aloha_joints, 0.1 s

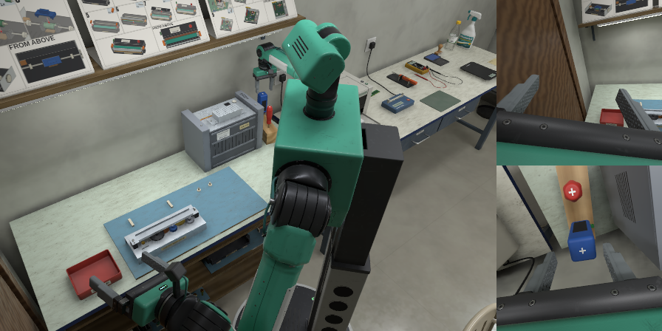R joints -16 65 35 56 60 -89 10, 294 -895 254, 0 -1 -100, 82 57 -1, 66. L joints 11 27 62 134 91 -93 141, 398 463 624, 89 -45 -7, -44 -82 -38, 110. Torso joints 831. Base. Camera 101 849 1278, 11 -74 -66, -99 -17 2
[0.200, 0.467, 1.090, 2.341, 1.596, -1.622, 2.457, 1.00, -0.275, 1.137, 0.602, 0.975, 1.054, -1.560, 0.183, 0.60, 0.831, 0.000, 0.000, 0.000]

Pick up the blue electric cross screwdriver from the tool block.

[0.199, 0.467, 1.091, 2.340, 1.597, -1.622, 2.456, 1.00, -0.268, 1.134, 0.591, 0.966, 1.049, -1.546, 0.178, 0.60, 0.831, 0.000, 0.000, 0.000]
